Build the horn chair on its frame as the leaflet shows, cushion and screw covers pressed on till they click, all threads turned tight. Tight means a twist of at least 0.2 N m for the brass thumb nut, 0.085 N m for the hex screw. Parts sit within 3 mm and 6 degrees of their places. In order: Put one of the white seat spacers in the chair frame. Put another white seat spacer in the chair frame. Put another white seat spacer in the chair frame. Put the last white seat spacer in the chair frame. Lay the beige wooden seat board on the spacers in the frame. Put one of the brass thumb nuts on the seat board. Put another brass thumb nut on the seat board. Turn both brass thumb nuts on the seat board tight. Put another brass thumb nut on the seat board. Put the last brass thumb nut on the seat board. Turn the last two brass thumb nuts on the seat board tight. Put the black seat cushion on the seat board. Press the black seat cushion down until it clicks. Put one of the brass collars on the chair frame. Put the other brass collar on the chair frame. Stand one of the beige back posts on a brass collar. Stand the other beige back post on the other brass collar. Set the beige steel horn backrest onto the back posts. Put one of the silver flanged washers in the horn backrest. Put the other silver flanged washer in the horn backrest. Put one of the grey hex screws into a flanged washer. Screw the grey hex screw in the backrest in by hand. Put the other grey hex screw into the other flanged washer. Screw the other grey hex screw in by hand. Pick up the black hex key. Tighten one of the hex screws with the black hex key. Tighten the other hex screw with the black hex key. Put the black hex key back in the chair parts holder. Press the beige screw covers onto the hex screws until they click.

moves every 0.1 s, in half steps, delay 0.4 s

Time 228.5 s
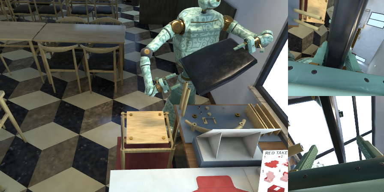C541 R576711551587453512453412493095e516687595 L667663564413548488452412493041e742669629

R557474511501498496500
R569466512499500496500
R569464512499502496500
R567462512
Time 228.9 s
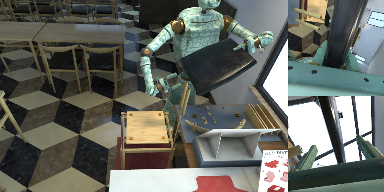C541 R577711551587453512453412493095e516687595 L667663564413548488452412493041e742669629

R563464511
R557466511
R547470509
R527482506
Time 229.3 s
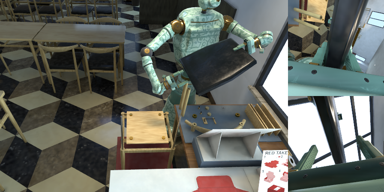C541 R592703553585450513450414493095e516685594 L667663564413548487452412493041e742669629

hold
hold
R500498502500500500460
R500498502500500500460
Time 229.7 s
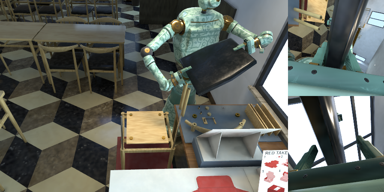C541 R603697555585450513450414493095e516684593 L667663564413548487452412493041e742669629

R500498502500500500460
R500500502500500500460
R500500502500500500460
R500498502500500500490
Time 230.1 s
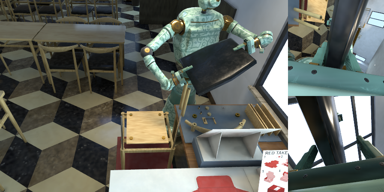C541 R604696555585450513450414493069e516684593 L666663564413548487452412493041e742669629

R500498500500500500490
R500498500500500500490
hold
hold
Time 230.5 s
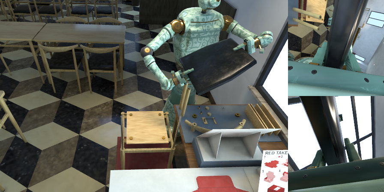C541 R604697555586450512450414493041e516684593 L666662564413547487453412493041e742670629

hold
hold
L500498502500500500540
L500498502500500500540
R500496502 L500500502500500502530
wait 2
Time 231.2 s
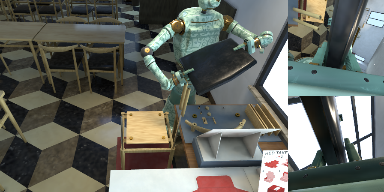C541 R604697555586450513450414493041e516684593 L666662564413547487453412493041e742669629

hold
R490500500 L502498502
R472510498 L508494503
R454522495 L512490504
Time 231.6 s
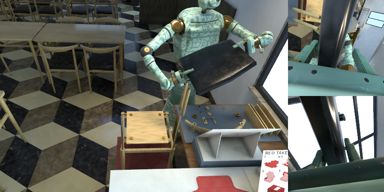C541 R604697555587452513452412493041e516683593 L666662564413547487454412493085e742670629

R443530491 L516490504
R443530491 L516490504
R455524493 L512492504
R472514496 L508494503
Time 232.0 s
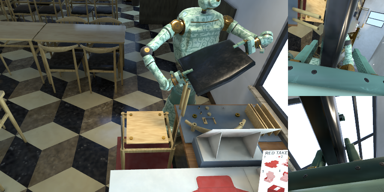C541 R599699554586451513452413493041e516684594 L668662564413547487454412493085e743669629

R488504498
R490500497501504496500 L506492503
R481504493500508500500 L514478504
R473508488499516504500 L525466510500498500460
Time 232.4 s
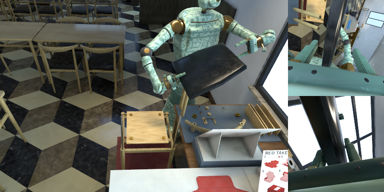C541 R588706553586451513452413493041e516686595 L670660565413547487454412493085e744668630

R474508486501524508500 L538464518500494500460
R480502483501530508500 L540486528500490500460e532488541
R483496481499530508500 L533526535500490500460
R485494480499530508500 L519558533500490500469
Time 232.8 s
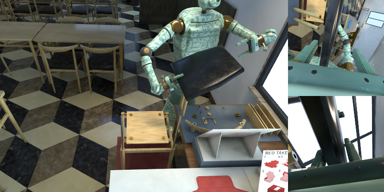C541 R585708551589454509455411496041e514684596 L673657565413547487454412493083e745666631

R483494477501530506500 L508570527500492500500
R483492477501530506500 L500572526500496500500
R483488475501530504500 L496572526500498500500
R484486473501532504500 L496572524500498500500
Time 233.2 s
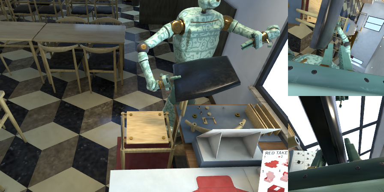C541 R580709546593465487465406506041e507677601 L680658571414547481454412490000e752668642

R482484471502532502500 L497566520
R484484471502526502500 L496554516500498500500
R486482474500518500500 L496542512
R491484482498510498500 L497524508
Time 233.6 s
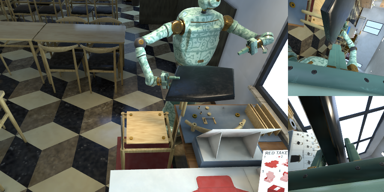C541 R576709540589475462477403510041e502669605 L680674576415547477455412488000e753677651

R497488493497504495500 L499510504
R500492500
hold
L500498502
